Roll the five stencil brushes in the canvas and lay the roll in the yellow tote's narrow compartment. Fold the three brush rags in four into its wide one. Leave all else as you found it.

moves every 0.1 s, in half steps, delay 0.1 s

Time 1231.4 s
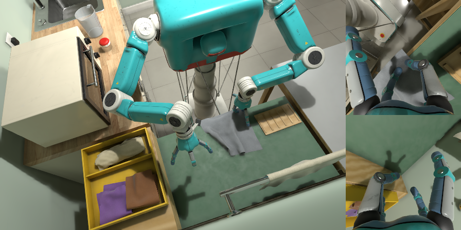C561 R491695307510591461523460411038t500480623i576500621m500532623r424500622e422665357 L556751385500600498598500522012t500513623i596500608m500487623r404500609e624689410

Re483442493
Re485438494 Lt500502501
Re489438495
Re493438496 Lt500501501
Re497438497
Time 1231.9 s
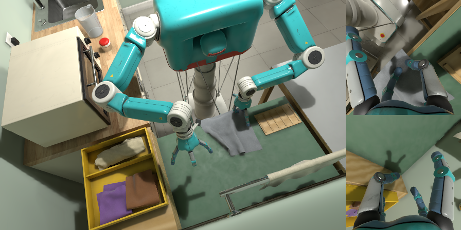C561 R491695307510591461523459412038t500480623i576500621m500532623r424500622e419649355 L556751385500600498598500522012t500513623i596500608m500488623r404500609e624689410

Re501440498
Re504440499 Le501502502
Re508440500
Re508444502
Re512444503
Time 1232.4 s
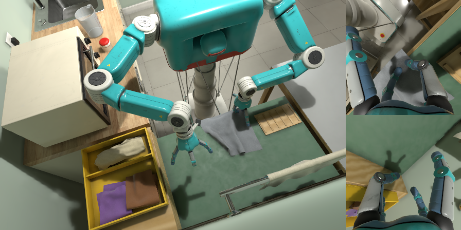C561 R491694307510591461523459412038t500480623i576500621m500532623r424500622e420632356 L556751385500600498598500522012t500513623i596500608m500487623r404500609e624689410

Re518444503
Re520450504
Re516464503
hold
hold
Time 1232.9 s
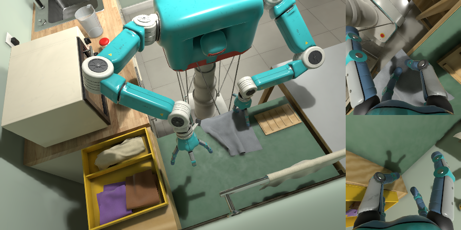C561 R491694307510591461523459412038t500480623i576500621m500532623r424500622e423621356 L556751385500600498598500522012t500513623i596500608m500487623r404500609e624689410

hold
Lm500496501
Rt500493500i516500491m500497500r484500490 Lt500503501m500494501
R500502508t500485500i517500490m500503500 L503496505t500513500m500485500
R498508514 L503486505t500524499m500474499
R497510518i510500493r489500492 L502478501t500527498m500473498
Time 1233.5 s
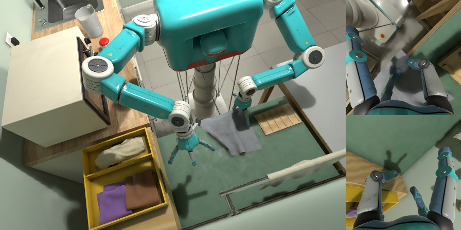C561 R491696309511591461523460412051t500469623i590500613m500533623r411500614e423621356 L557750386501600499598500522033t500523624i596500608m500477623r404500609e624689410

R496512520i506500495 L500476500t500514499m500486499
R498514522 L500476500t500503500m500497500
R497514524 L502478499t500497501m500503501
R497514524 L504480501499498502500t500497501
R497516524 L503482503498494501500
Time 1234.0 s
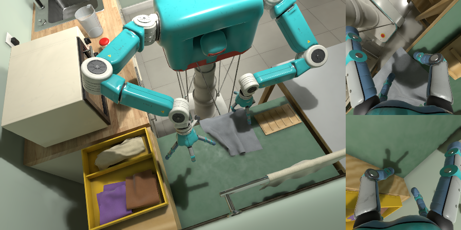C561 R490700314511591461523459412056t500465623i596500609m500535623r404500609e421623357 L557744385500600498597500523058t500536623i596500608m500464623r404500609e626686409

R498518529498498499500 L503484503497486503500t500499500
R499518531 L504484501496478507500
R500520535498500499500 L505486504495474509500
R501522538 L509486505493472508500
R503526540498500499500e503508497 L509486505493470508500
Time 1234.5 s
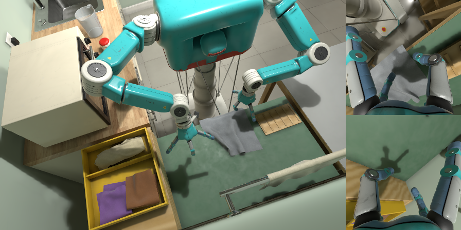C561 R490706323511591459524458412056t500465623i596500609m500535623r404500609e420626356 L559741386495600494591507542056t500535623i596500608m500465623r404500609e630687414

R502526542496500499500 L511486505493468508500
R506526543 L511488505493468508500
R505530547498500499500 L511488505493466510500
R506530550498500499500 L511490505493466510500
R506530550496500499500 L511490505493466510500
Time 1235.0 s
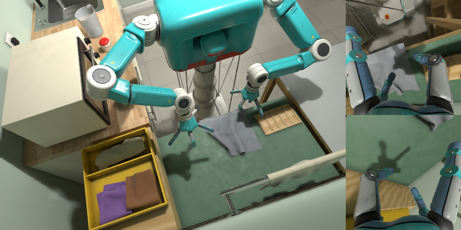C561 R492715335512589457523455414056t500465623i596500609m500535623r404500609e422631355 L561738386489598485572519567056t500535623i596500608m500465623r404500609e635691421

R508532552 L509492505493464510500
R508532552496500499500 L505494504493464510500
R508530552496500499500e526536489 L503496505489466509500e501512519
R508530552494500498500 L500498506485468508500
R509532557494500500500 L497502510484468506500
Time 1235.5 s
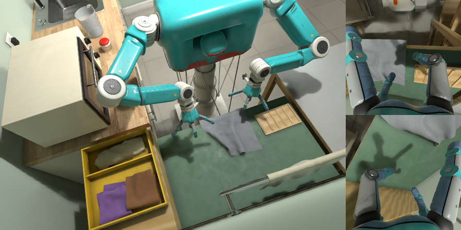C561 R494724349513587453523451416056t500465623i596500609m500535623r404500609e428642352 L563737387487595472543531585056t500535623i596500608m500465623r404500609e637695429

R509530561492500498500 L494502513482468505500
R511528562492500498500 L494504515480470505500
R512528560492500498500e544558498 L493506517480470503500
R512530553492500498500e545558503 L491508516480470503500
R511530547494500498500e542556506 L492510514482472503500
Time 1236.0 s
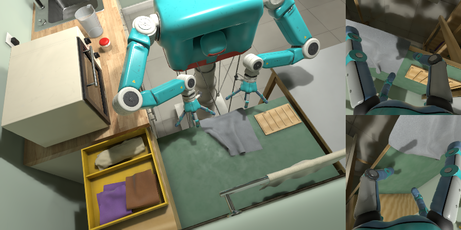C561 R497732365515584447521445419056t500465623i596500609m500535623r404500609e438658351 L561738390494588452515548586056t500535623i596500608m500465623r404500609e632704439

R509528540494500498500 L492510512482474503500
R509526532494500500500 L493508510482474503500
R510526524492500500500 L494510507485478502500
R508526515490500497500 L495512503487484500500
R507526512490500497500 L496514501489488501500
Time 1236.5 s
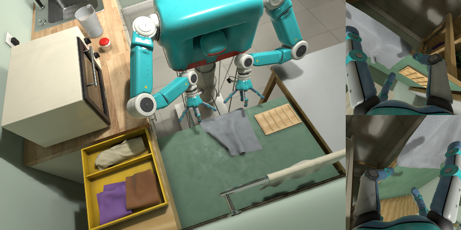C561 R500741372516579441521439423056t500465623i596500609m500535623r404500609e446671354 L560742392504580440495560580056t500535623i596500608m500465623r404500609e625711447

R507526510492500498500 L494518500490492499500
R505524510492500498500e518526511 L493520502490492499500
R504524507492500498500e518524511 L493520502492492500500
R507524506492500498500 L492522500492494498500
R505522506492500498500 L492524500492494498500
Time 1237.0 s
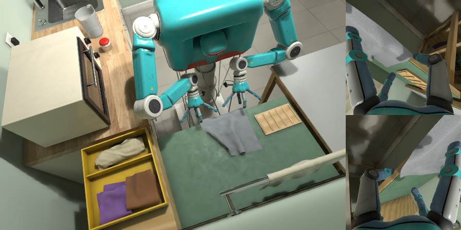C561 R502748375517574435519433428056t500465623i596500609m500535623r404500609e451679357 L558748391510574434490567574056t500535623i596500608m500465623r404500609e621715450

R503522505492500498500 L494524500492494500500
R503522505492500498500 L494522500492494500500
R503512503 L496514501
L498504501498498499500
hold
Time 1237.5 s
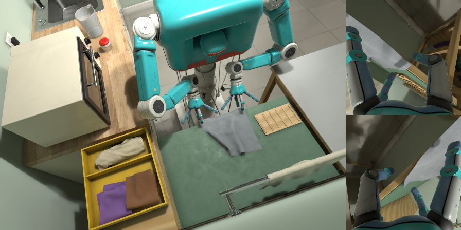C561 R503752375518571432518429432056t500465623i596500609m500535623r404500609e452684360 L557753391514571430487571569056t500535623i596500608m500465623r404500609e618717453

hold
R501498498 L501502496
R502498494 L500506492
R505498491 L501506490
R504498493 L501504490
R502496494 L501502490
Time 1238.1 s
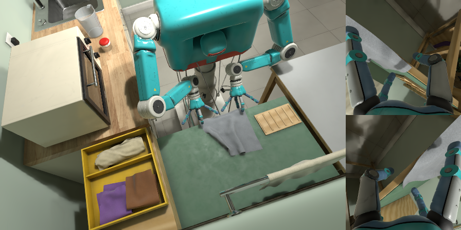C561 R503753374518571432518429432056t500465623i596500609m500535623r404500609e452683359 L557754389514571430487571569056t500535623i596500608m500465623r404500609e618717452

R502496492 L501500490
R504496493e506492495 L501500488
R504496493 L502498486
R504496493 L503498484
R504496493 L502498486
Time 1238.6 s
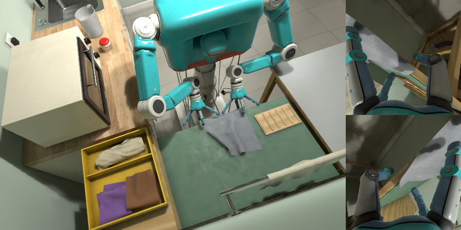C561 R504752372518571432518430431056t500465623i596500609m500535623r404500609e453682358 L557755386514571430487571569056t500535623i596500608m500465623r403500608e617716450

R504496495 L502498492r501500501
R502494494 L501498496
R501494496 L500494500
R503494497 L499490502
R503492497 L501488504
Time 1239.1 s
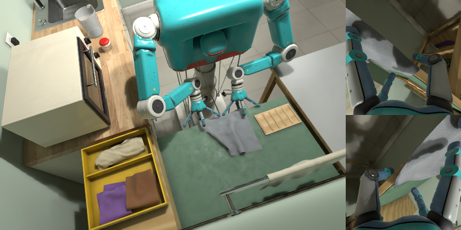C561 R505751370518571432518430431056t500465623i596500609m500535623r404500609e453681358 L558754384514571430487571569056t500535623i596500608m500465623r403500608e617716449

R501490498 L501488504
R500490500 L499488502
R500492500 L498490501
R501492498 L498490501
R500490500 L499488502
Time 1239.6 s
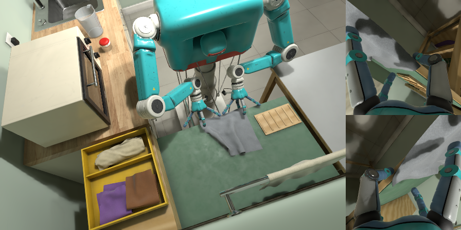C561 R505750369518571432518430431056t500465623i596500609m500535623r404500609e452679357 L558752384514571430487571569056t500535623i596500608m500465623r404500608e618716449

R500490500 L499488502e504496493
R500492500 L499490502
R500494500
hold
hold
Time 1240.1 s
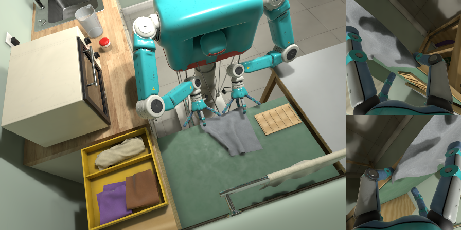C561 R505748369518571432518430431056t500465623i596500609m500535623r404500609e452679357 L558750385514571430487571569056t500535623i596500608m500465623r404500608e618716448

hold
R499494502t500505500m500495500 L499494502t500495500m500505500
R499492504 L499492504
R499492504t500505500m500495500 L500494506t500495500m500505500
R499492502t500505500m500495500 L500494506t500495500m500505500
Rt500505500m500495500 L499494504t500495500m500505500
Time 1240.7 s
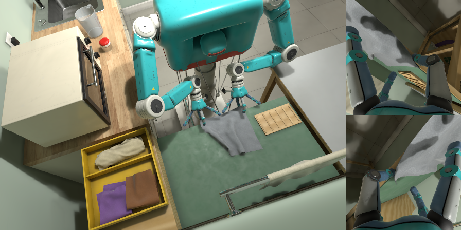C561 R505747370518571432518430431047t500470623i596500609m500530623r404500609e452678357 L558749385514571430487571569047t500530623i596500608m500470623r404500608e618716449

R500494500t500505500m500495500 L499494504t500495500m500505500
Rt500505500m500495500 L499492504t500495500m500505500
R502498501t500505500m500495500 L499492504t500495500m500505500
Rt500505500m500495500 Lt500495500m500505500
R499502502t500505500m500495500e506498500 L499496502t500495500m500505500
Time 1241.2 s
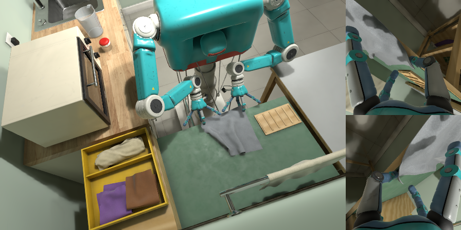C561 R506746369518571432518429431032t500478623i596500609m500524623r404500609e452678357 L557748386514571430487571569032t500522623i596500608m500476623r404500608e618716449

R499502502t500505500m500495500 L500498500502500501500t500495500m500505500
R500502500t500505500m500495500 L500500500t500495500m500505500
R500502500t500505500m500495500 L500500500t500495500m500505500
R499502502t500505500m500495500 L499502502t500495500m500505500
R501502504t500505500m500495500 Lt500495500m500505500
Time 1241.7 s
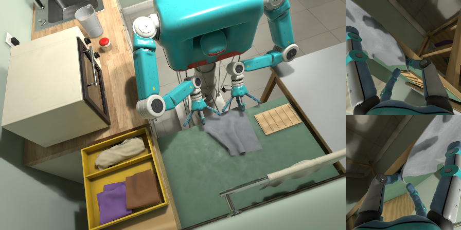C561 R506748369518571432518429431018t500485623i596500609m500517623r404500609e453678357 L557748386513571431487570570018t500515623i596500608m500483623r404500608e618716449

R501502504t500505500m500494500 L501502502t500495500m500505500
R499502504502500501500t500505500m500494500 L499502504t500495500m500506500
R498502506t500505500m500494500 L498502506t500495500m500506500
R498502506t500505500m500493499 L498502506t500495500m500506500
R498502506t500505500m500493499 L500502506502500501500t500495500m500506500
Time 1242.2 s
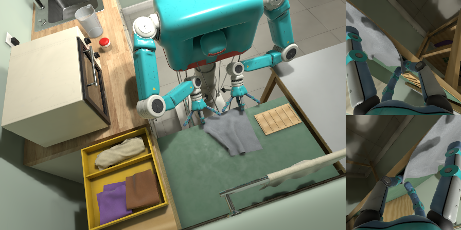C561 R505749370518572433518430431005t500492623i596500609m500510624r404500609e453679357 L557749387513571431487570570004t500507623i596500608m500490624r404500608e618716450

Rt500505500m500493500 L499502504t500495500m500506500
R499500502t500506499m500492501 L499500504t500494499m500508501
Rt500507499m500491500 Lt500493499m500509500
Rt500507496m500488495 Lt500492496i499500501m500513495
Rt500513492i497500503m500478488r502500502 L500498500t500485491i496500504m500524487r504500503
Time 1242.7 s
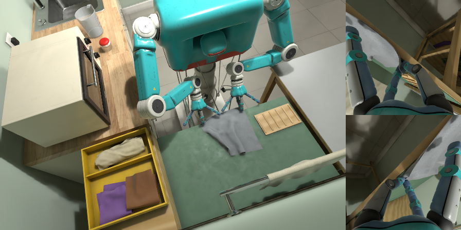C561 R505750371518572433518430431000t500497625i596500609m500506627r404500609e453680358 L557750388513572432486570571000t500505626i596500608m500493628r404500608e618716450

Rt500519487i495500504m500468479r505500504 Lt500478485i495500504m500534478r505500504
Rt500520486m500466477 Lt500476484i495500504m500536476r505500504
Ri495500504r505500504 Li495500504r505500504
Ri495500504m500465476r505500504 Li495500504r505500504
Ri495500504r505500504 Li495500504r505500504
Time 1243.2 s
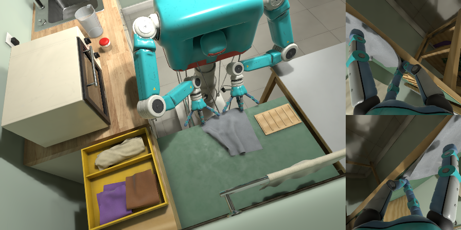C561 R505750371518572433518430431000t500500623i591500613m500505627r409500613e453680358 L557750388513572432486570570000t500506626i591500613m500494628r410500613e618716450

Ri494500504r506500504 Li494500504r506500504
Ri494500504r506500504 Li494500504r506500504
Ri494500504 Lr506500504
Ri494500503r504500503 Li496500502r506500503
Ri496500502
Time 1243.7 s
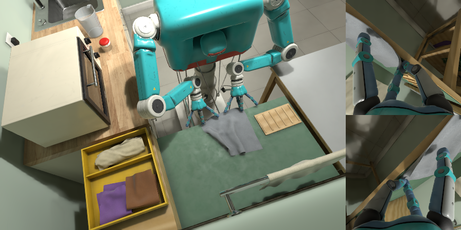C561 R505750371518572433518430431000t500499623i583500619m500505627r416500618e453680358 L557750388513572432487570570000t500506626i583500618m500494628r417500619e618716450

Rr502500501 Li498500501
Ri497500501r498500499 Li497500502r504500502
Li496500502
Ri497500501 Li497500501
Ri498500501 Li499500500
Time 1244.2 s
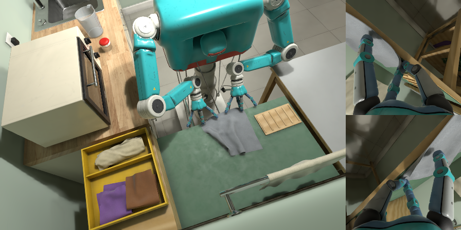C561 R505750371518572433518430431000t500499623i577500621m500505627r418500619e453680358 L557750388513572432487570570000t500506626i578500621m500494628r423500621e618716450

Li499500500
Li498500501
hold
hold
hold
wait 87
